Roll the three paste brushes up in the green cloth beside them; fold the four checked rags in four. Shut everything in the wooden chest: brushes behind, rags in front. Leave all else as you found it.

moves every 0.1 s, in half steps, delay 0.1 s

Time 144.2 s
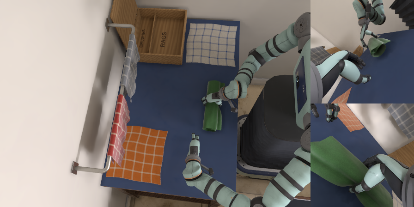C566 R538828387500600500402500517053t513499604i518564605m503565605e598813442 L517828341502588547497547412029t513481604i518440605m503440605e569772265

hold
hold
hold
hold
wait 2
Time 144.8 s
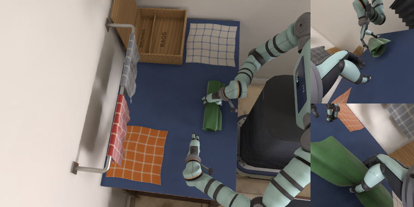C566 R538828387500600500402500517053t513499604i518564605m503565605e598813442 L517828341502588547497547412029t513481604i518440605m503440605e569772265

hold
hold
hold
hold
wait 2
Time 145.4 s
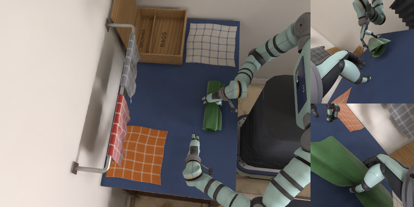C566 R538828387500600500402500517053t513499604i518564605m503565605e598813442 L517828341502588547497547412029t513481604i518440605m503440605e569772265

hold
hold
hold
hold
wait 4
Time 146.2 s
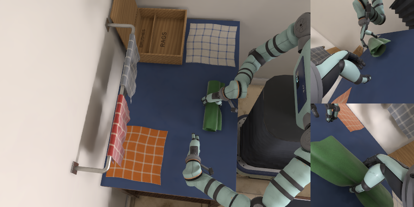C566 R538828387500600500402500517053t513499604i518564605m503566605e598813442 L517828341502588547497547412029t513481604i518440605m503440605e569772265

hold
hold
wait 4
R501496504
R499490506
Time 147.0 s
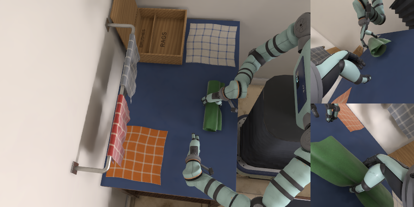C566 R538828387500600500402500517053t513499604i518564605m503565605e598813442 L517828341502588547497547412029t513481604i518440605m503440605e569772265

R498482512500500502500
R495468521501498504500
R492458529501498504500
R488454534501498504500
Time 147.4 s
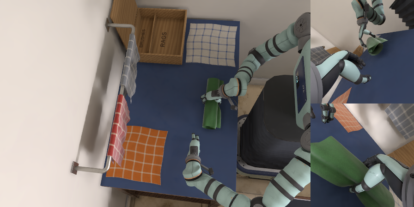C566 R537823391498600501401498516053t513499604i518564605m503565605e598812443 L517828341502588547497547412029t513481604i518440605m503440605e569772265

R487454536501498504500
R485460542501498504500e487488526
R484468548501500504500e489486538
R483476553501500504500
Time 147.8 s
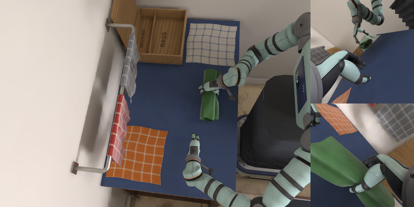C566 R533814399495600501401495515053t513499604i518564605m503565605e596810448 L517828340502588547497548412029t513481604i518440605m503440605e569772265

R483482557501500504500
R481486559501500504500
R481486559
R481484559502498504500
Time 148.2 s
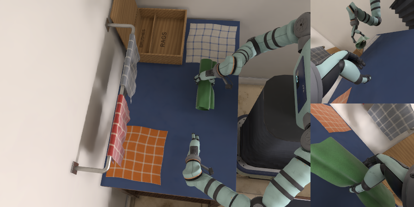C566 R528811412492600501401492515053t513499604i518564605m503565605e596807459 L517828341502588547497547412029t513481604i518440605m503440605e569772265

R483486557e501476552
R483486557501500504500
R481486559t501515498i499490498m500494499
R481486559501500504500t500512497i499490498m500491499
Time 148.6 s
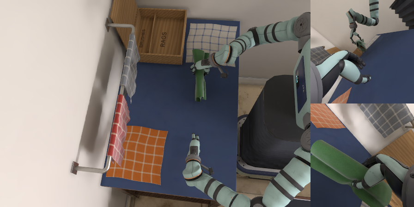C566 R524808424489599502402489514027t513517604i518553604m503559604e597802469 L517828341502588547497547412029t513481604i518440605m503440605e570772265

R481486557501498504500t500510498i500491499m500491500
R483486555501498504500t499497501i501506502m500502502
R490490534t499499502i501503503m500500502
Ri500502502m500497501
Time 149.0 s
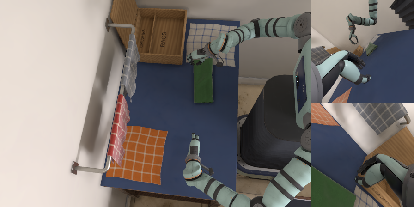C566 R519806436487599502402487513015t513523603i518549604m503553605e599799476 L517828341502588547497547412029t513481604i518440605m503440605e570772265

Rt500504501m500495500
R502496500t500505500i500495500m500495500
Rt500506500m500495500
Rt500505500i500495500m500495500
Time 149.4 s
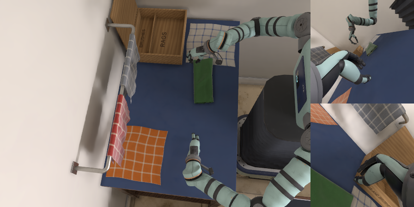C566 R519806437487599502402487513008t513526605i518547605m503548605e599799476 L517828341502588547497547412029t513481604i518440605m503440605e569772265

Rt500505500i500495500m500495500
Rt500505500m500496500
Rt500505500 L501498510
Rt500505500 L501498522
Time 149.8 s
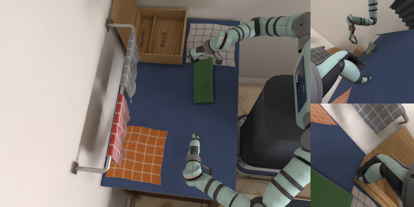C566 R519806437487599502402487513000t513532605i518543606m503542605e599799476 L517828341502588547497547412029t513481604i518440605m503440605e569772265

Rt500505498i499496498m500498499 L501498538502500500500
Rt501510496i499493497m500497498 L501500556504500499500
Rt501506498i499495498m500498499 L501502568504500501500
Rt501504499i500497499m500499500 L499502573504500501500
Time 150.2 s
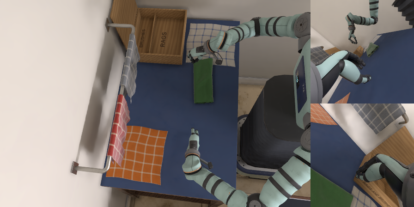C566 R519806437487599502402487513000t512535604i518542605m503541605e599799476 L517829351502587549497549413029t513481604i518440605m503440605e566775270

L500502575504500499500
L500500577504500499500
L500500575504498501500
L500500575504498501500
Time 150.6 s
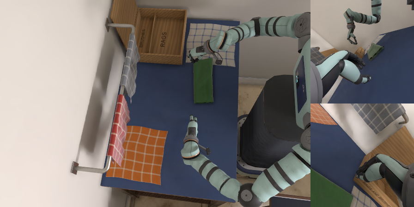C566 R519806437487599502402487513000t512535604i518542605m503541605e599799476 L516830368503586552497552415029t513481604i518440605m503440605e561779281

L501502570504500501500
L500502564504500501500
L500500550
Rt500503499 L502498534
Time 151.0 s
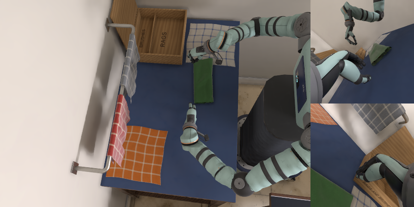C566 R519806437487599502402487513000t512535604i518542605m503541605e599799476 L515831383502584554497554416029t513481604i518440605m503440605e558783291

L502496518
hold
L502498498502500500500
L502498498
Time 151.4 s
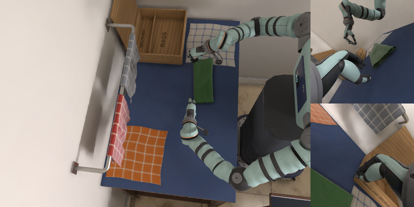C566 R519806437487599502402487513000t512535604i518542605m503541605e599799476 L515831386502584555497555416029t513481604i518440605m503440605e557783292

hold
hold
L504494499500496500500t500505500i500496500m500495500
L506492497500490500500t500506500i500495500m500494500
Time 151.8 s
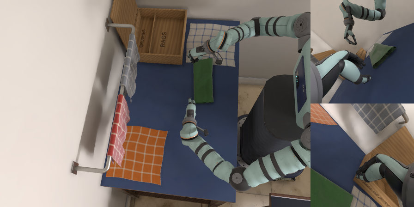C566 R519806437487599502402487513000t512535604i518542605m503541605e599799476 L515831386501583555499555417033t513483604i518438605m503438605e557783292

L509492495500482500500
L511490494500476500500m500498500
L514486496500474500500i500499500
L516486496500472500500
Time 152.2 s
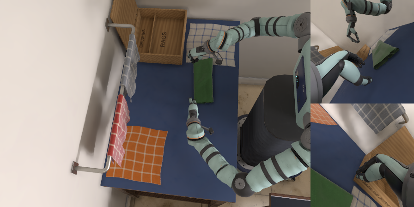C566 R519806437487599502402487513000t512535604i518542605m503541605e599799476 L517829386493584554512555417040t513487604i518435605m503434605e560782285

L516486496500470500500
L516486496500470500500
L515486494500470500500
L513486494500470500500
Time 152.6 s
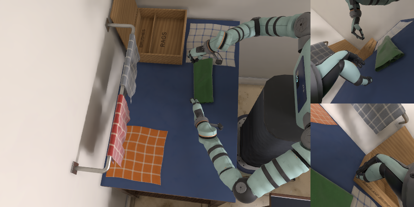C566 R519806437487599502402487513000t512535604i518542605m503541605e599799476 L520827384480584551531555422040t513487604i518435605m503434605e558774281

Rt501504499 L514486496500470500500
L514486496500470502500
L514488498498470500500e489488511
L514490500498470498500e488494518
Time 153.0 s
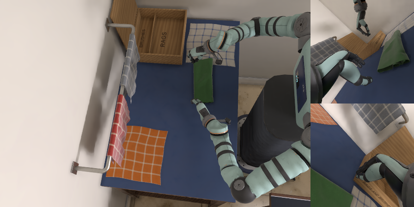C566 R519806437487599502402487513000t512535604i518542605m503541605e599799476 L522824383468584544551554433040t513487604i518435605m503434605e555769282

L513492506496470497500
L511494511495470495500
L511496511495472495500
L512496513493472493500
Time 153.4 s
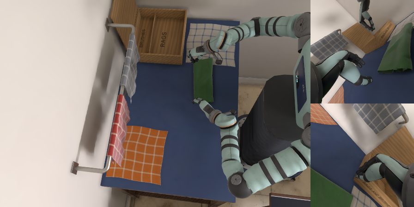C566 R519806437487599502402487513000t512535604i518542605m503541605e599799476 L524824385464586535565550443040t513487604i518435605m503434605e554771287

Rt501503498 L512496513493470493500
Ri500497499 L512496513495470493500e499528540
L512496513495472493500
Rt500503499 L512496513493472495500
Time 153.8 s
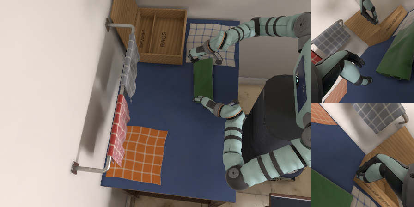C566 R519806437487599502402487513000t513534604i519542605m503541605e599798476 L526824388463590523579543457040t513487604i518435605m503434605e553777295

L512498513493472493500
L510498515495472491500
Ri499498499 L508500515494474489500e508532547
L508502515494478485500
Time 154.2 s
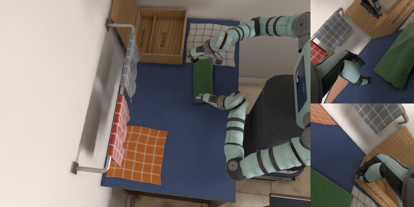C566 R519806437487599502402487513000t512534604i518542605m503541605e599799476 L528824390467594512590535473040t513487604i518435605m503434605e556786304

Rt501504499i499497499 L506504515495482478500
L504506516495482476500
L504506516495482476500
L504506516497484476500
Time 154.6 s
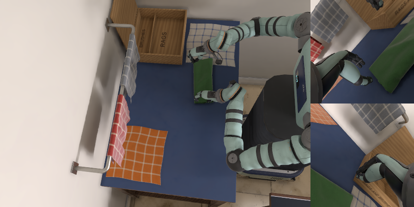C566 R519806437487599502402487513000t512534604i518542605m503541605e599799476 L530826394483598504597517485040t513487604i518435605m503434605e558791314

L504506514497486478500e503504536
L506506511495486480500e502500534
L503504510496488484500
Ri500497499 L503500506499494490500
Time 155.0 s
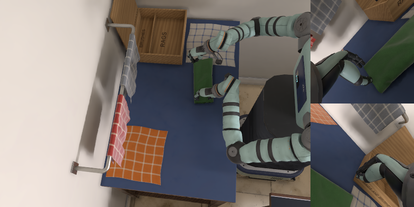C566 R519806437487599502402487513000t512534604i518542605m503541605e599799476 L531829397498600500600502495040t513487604i518435605m503434605e559791321

L502498502499498496500
hold
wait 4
L501498496
hold
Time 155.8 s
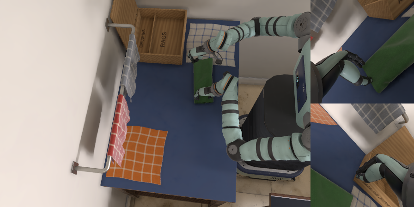C566 R519806437487599502402487513000t512534604i518542605m503541605e599799476 L531829397500600500600500496040t513487604i518435605m503434605e559792321

hold
L502496498
hold
L502498498
L502502498
L502508498
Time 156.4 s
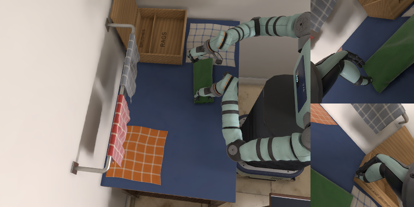C566 R519806437487599502402487513000t512534604i518542605m503541605e599799476 L531829397500600500600500496040t513487604i518435605m503434605e559792321

Ri499497499 L502516498
L502520498
L502520498
L502516498
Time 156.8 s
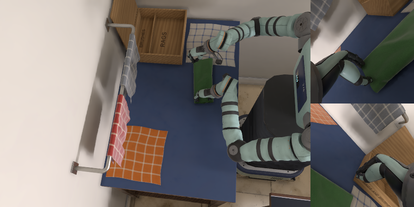C566 R519806437487599502402487513000t512534604i518542605m503541605e599799476 L530834397500600500600500496040t513487604i518435605m503434605e560793321

Ri500498499 L504512498
L502512498
hold
Li500500501
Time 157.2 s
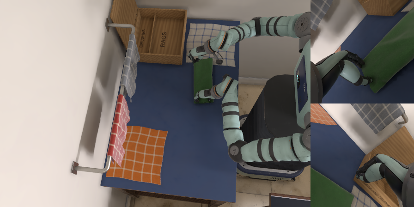C566 R519806437487599502402487513000t512534604i518540605m503541605e599799476 L530834397498600501600502496040t513487604i518434605m503434605e560793321

Rt501504499
hold
L503512496
Rt501504499 L503512490
Rt500503499i500501500 L502512482
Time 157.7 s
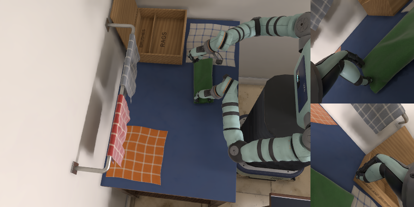C566 R519806437487599502402487513000t512533604i518540605m503540605e599799476 L531834396498600501600502496040t513487604i518434605m503434605e560793320

L501512474
L500512466499502496500
L499512462i499499501e495496464
L500498466500502498500
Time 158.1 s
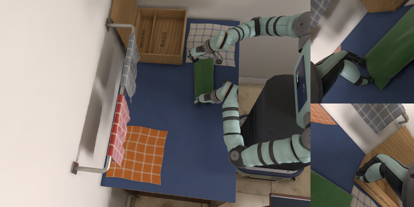C566 R519806437487599502402487513000t512533604i518540605m503540605e599799476 L530836390499600501600501495040t513487604i518434606m503434605e560793313

L500494466498502498500
L502496466498502498500i500501499
L500496466500502500500
L498498466500502500500
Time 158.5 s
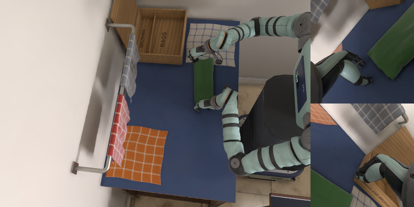C566 R519806437487599502402487513000t512533604i518540605m503540605e599799476 L530836383500600501600500493040t513487604i518435605m503434605e560793306

L500498466500502500500
L500498466500504500500
L500498466
Rt501503498 L500498466
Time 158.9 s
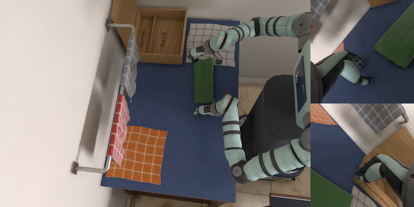C566 R519806437487599502402487513000t512533604i518540605m503540605e599799476 L529836375500600501600500491040t513487604i518435605m503434605e561791298

L500498468500502500500e500486468
L500498468
L500498466500502500500
L498498466500502500500
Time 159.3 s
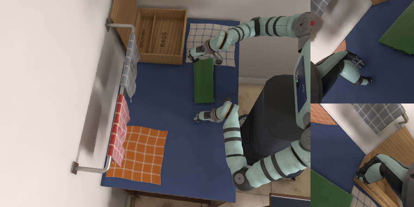C566 R519806437487599502402487513000t512533603i518540605m503540605e599799476 L529836368500600501599500490040t513487604i518435605m503434605e562789291

L498496470500502498500
L501498476500502498500
L502498482
L501498490
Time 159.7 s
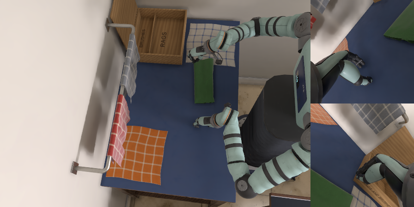C566 R519806437487599502402487513000t512533603i518540605m503540605e599799476 L529836363500600501599500488040t513487604i518435605m503434605e563787285

Rt500503499
hold
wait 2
L505490505t500497500i500502500m500503500
L510482513i500501500m500501500
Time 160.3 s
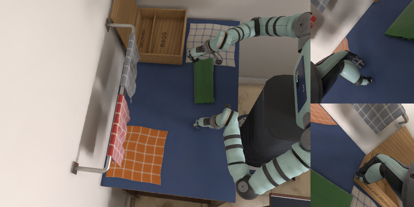C566 R519806437487599502402487513000t511533603i518540605m503540605e599799476 L529836362501600500599500488040t513487604i518435605m503434605e563787285

L515474524t500492499i500505500m500502500
L519470536t499500500i500500501
L520472548t500495500i500504500m500503500e484504546
L521478554500496502500t500501500i500501500m500502500e485508556
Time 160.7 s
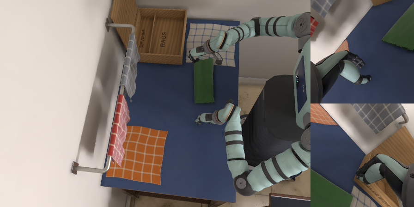C566 R519806437487599502402487513000t511533603i518540605m503540605e599799476 L532831369501600501599499488033t513483604i518437606m503437605e561788293

R502498500 L522488558500494500500i500501500
L520494562500496500500
L520496562500496500500
L522496562500494500500
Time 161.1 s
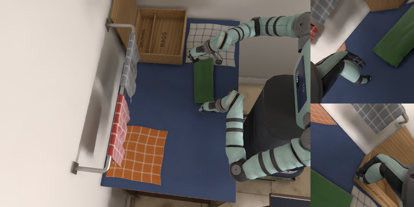C566 R519806437487599502402487513000t511533603i518540605m503540605e599799476 L536829384501600500600499492032t513483604i518439606m503438605e560792307

L522498558500494502500
L519500550500496502500e503504556
L515506536500496500500
L509512521
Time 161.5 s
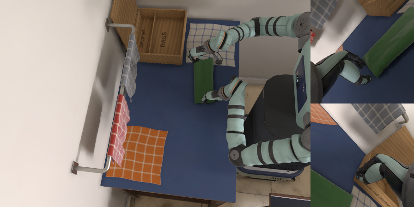C566 R519806437487599502402487513000t511533603i518540605m503540605e599799476 L540829395500600500600500496032t513483604i518439606m503438605e561794320

L505516509
L502518502
L502514498
L501508496
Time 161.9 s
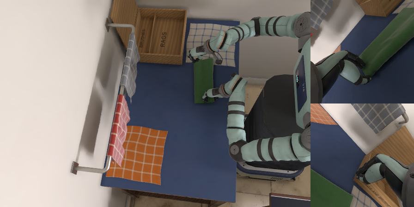C566 R519806437487599502402487513000t511533603i518540605m503540605e599799476 L540834397500600500600500497032t513483604i518439606m503438605e562795321

L502502498
hold
hold
hold
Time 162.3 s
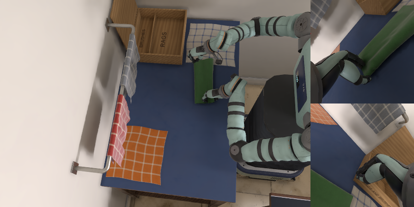C566 R519806437487599502402487513000t511533603i518540605m503540605e599799476 L540835397500600500600500497032t513483604i518439606m503438605e562795321

L502504498
Rt501504500 L502510498
L502506498
hold
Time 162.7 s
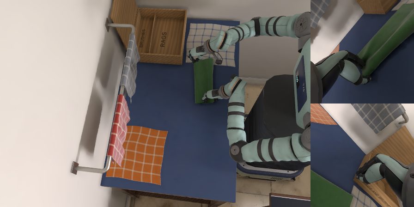C566 R519806437487599502402487513000t512534604i518541605m503540605e599799476 L540836397500600500600500497032t513483604i518439605m503439605e562796321

hold
Rt501503499
Lt500498500i500503499m500502500
Lt500496500i500506500m500505500
Li500505500
Lt500496500i500504500m500504500
Lt500497500i500506500m500504500
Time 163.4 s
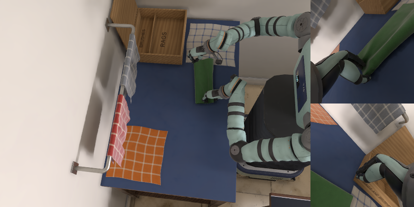C566 R519806437487599502402487513000t512534604i518541605m503540605e599799476 L540836397500600500600500497024t513480604i518443605m503443605e562796321

Lt500497500m500504500
Lt500497500i500505500m500504500
Lt500496500i500506499m500504500
Li500506499m500504500
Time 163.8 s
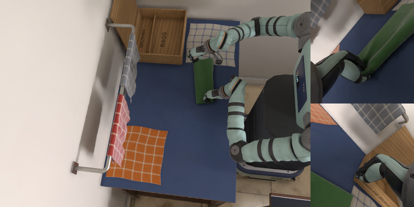C566 R519806437487599502402487513000t512534604i518541605m503540605e599799476 L540836397500600500600500497016t513476604i518448606m503448605e562796321

Lt500496500i500506500m500504500
Lt500496500m500504500
Lt500496500i500505500m500504500
Lt500496500i500506499m500504500
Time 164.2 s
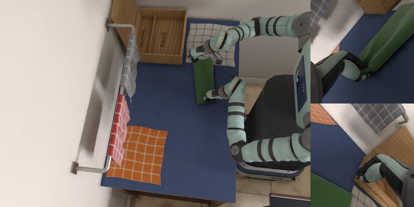C566 R519806437487599502402487513000t512534604i518541605m503540605e599799476 L540836397500600500600500497007t513472604i518453606m503453605e562796321

Lt500496500i500506499m500504500
Lt500496500i500506499m500504500
Lt500495500m500505500
Ri500499500 Lt500493499i500505498m500505500
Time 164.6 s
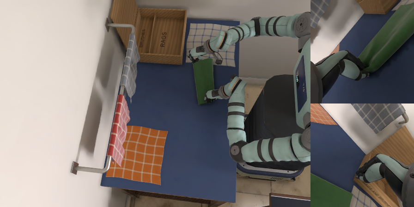C566 R519806437487599502402487513000t512534604i518541605m503540605e599799476 L540836397500600500600500497001t513471605i518457606m503457605e562796321

Lt500497499i500503499
Lt500491497i499505498m500502498
Lt500487496i499508497m500503498
Rt501503499 Lt501485495i498509496
hold
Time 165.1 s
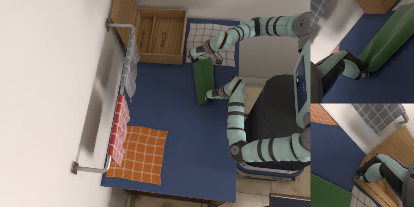C566 R519806437487599502402487513000t512534604i518542605m503540605e599799476 L540836397500600500600500497000t513470605i518458605m503458605e562796321

Lm501504498
hold
hold
Rt501503499
hold
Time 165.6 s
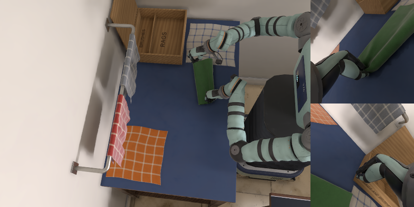C566 R519806437487599502402487513000t512534604i518542605m503540605e599799476 L540836397500600500600500496000t512470605i516458605m504458605e562796321

Ri499498499
hold
hold
hold
Ri500497499
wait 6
L501498494t502481493i500512495m500505497
L500494488t502480493i500513495
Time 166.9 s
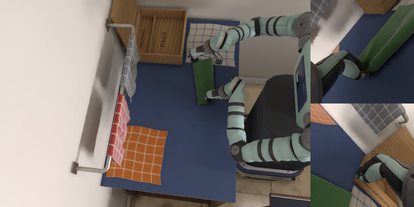C566 R519806437487599502402487513000t512534604i518542605m503540605e599799476 L540836397500600500600500497000t512470605i516458605m504458605e562796321

L502492482
L503490473i500514494
Rt501504499 L502492467502502500500e492494467
L502496466t502480492e491490463
